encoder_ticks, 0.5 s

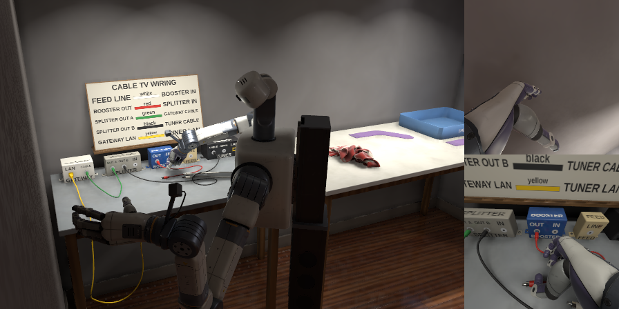R joints 67 84 -82 103 -137 56 -57, 559 -522 45, 48 24 -84, 29 -95 -10, 23, tips 17 21 107, 17 73 108, 6 44 74, -10 40 66, -21 39 59. L joints 19 36 71 124 78 -90 69, 370 502 385, 75 -66 1, -66 -75 -9, 96, tips 15 12 123, 21 -106 124, 4 -106 125, -13 -107 122, -28 -104 102. Torso joints 588. Base. Camera -66 1326 849, 15 -92 -36, -99 -16 0
2812,3001,1117,3224,485,2685,1401,23,17,21,107,17,73,108,6,44,74,-10,40,66,-21,39,59,2265,2452,2851,3464,2939,1023,2828,96,15,12,123,21,-106,124,4,-106,125,-13,-107,122,-28,-104,102,588,0,0,2048

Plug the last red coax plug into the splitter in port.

2785,3032,1102,3235,492,2534,1173,23,17,21,107,17,73,108,6,44,74,-10,40,66,-21,39,59,2265,2452,2851,3464,2938,1023,2828,96,15,12,123,21,-106,124,4,-106,125,-13,-107,122,-28,-104,102,588,0,0,2048
